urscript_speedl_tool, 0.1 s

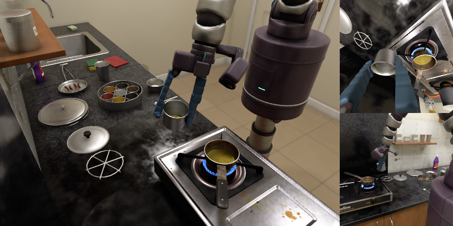R 47 418 545, -21 94 -28, 98 20 -4, 73. Camera 1485, 0 59 81, 100 0 0

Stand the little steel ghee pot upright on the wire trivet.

speedl(in_tool([-0.019, -0.216, 0.080, 0.05, -0.08, 0.66]), a=5)
rq_move(116)
